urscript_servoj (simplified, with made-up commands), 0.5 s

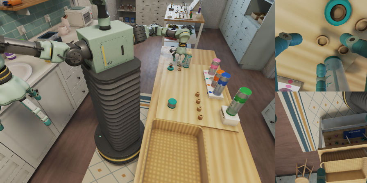R joints 5 117 11 107 -99 119 70, 321 -468 393, 0 0 -100, 0 100 0, 142, tips 0 -82 147, 71 41 147, -71 41 147. L joints 115 128 -110 117 -145 120 135, 129 596 104, 0 0 -100, -100 -9 0, 68, tips 0 42 146, 36 -21 146, -36 -21 147. Torso joints 433. Base. Camera 787 -364 780, -58 45 -68, 61 79 0
right: servoj([0.0953, 2.0445, 0.1849, 1.8712, -1.7326, 2.0702, 1.2244])
right: rq_move(0)
right: set_thumb([0.000, -0.082, 0.147])
right: set_index([0.071, 0.041, 0.147])
right: set_middle([-0.071, 0.041, 0.147])
left: servoj([2.0115, 2.2369, -1.9246, 2.0397, -2.5248, 2.0892, 2.3607])
left: rq_move(133)
left: set_thumb([0.000, 0.042, 0.146])
left: set_index([0.036, -0.021, 0.146])
left: set_middle([-0.036, -0.021, 0.147])
set_torso([0.433])
set_base([0.000, 0.000, 0.0000])

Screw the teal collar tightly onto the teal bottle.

right: servoj([0.0943, 2.0457, 0.1860, 1.8698, -1.7316, 2.0707, 1.2233])
left: servoj([1.9197, 2.3953, -2.0098, 2.1318, -2.4894, 1.8713, 2.4897])
left: rq_move(132)
left: set_index([0.036, -0.021, 0.147])
set_base([0.000, 0.000, -0.0001])
